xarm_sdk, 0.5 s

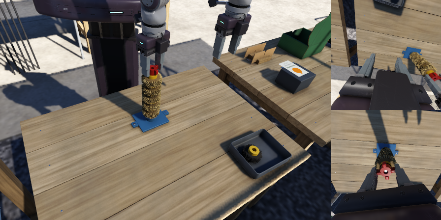R 309 199 1008, 0 0 -100, -69 72 0, 49. L 263 439 1055, 0 1 -100, 49 -87 0, 60. Base. Camera 900 192 1414, -70 7 -71, 3 100 7
right.set_servo_cartesian([308.9, 198.8, 1008.2, -180.0, -0.1, -136.3])
right.set_gripper_position(442)
left.set_servo_cartesian([263.5, 438.9, 1055.2, -179.9, -0.4, 29.0])
left.set_gripper_position(538)
base.move(0.0, 0.0, 0.0)

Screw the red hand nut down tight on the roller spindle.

right.set_servo_cartesian([308.4, 198.5, 1008.2, -179.9, -0.1, -191.9])
right.set_gripper_position(361)
left.set_servo_cartesian([263.1, 438.7, 1055.4, -179.8, -0.4, 29.0])
base.move(-0.2, 0.0, 0.0)
